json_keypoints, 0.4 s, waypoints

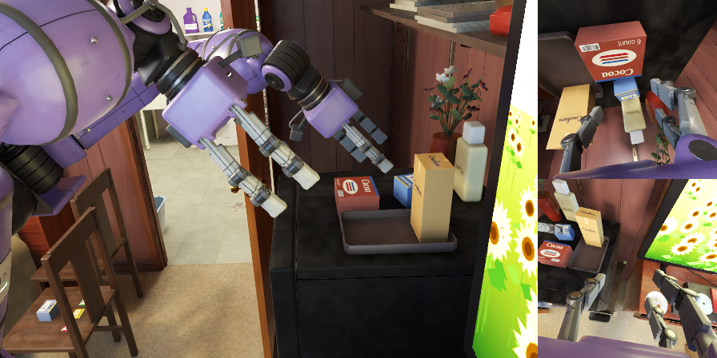R 600 -139 1351, 66 -7 -75, -10 -99 0, 80. L 786 124 1257, 66 2 -75, -2 100 0, 91. Camera 576 -626 1565, 0 91 -41, 100 -4 -9
{"right": {"points": [520.8, -131.4, 1441.4, 604.8, -89.7, 1351.5, 594.4, -189.0, 1351.1]}, "left": {"points": [706.6, 122.5, 1346.8, 785.4, 179.7, 1257.4, 787.3, 69.1, 1256.9]}}

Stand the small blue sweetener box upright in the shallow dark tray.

{"right": {"points": [494.1, -152.3, 1445.2, 576.7, -110.9, 1353.8, 566.1, -210.2, 1353.7]}, "left": {"points": [760.3, 112.8, 1347.2, 812.1, 175.7, 1243.2, 826.9, 66.1, 1243.1]}}
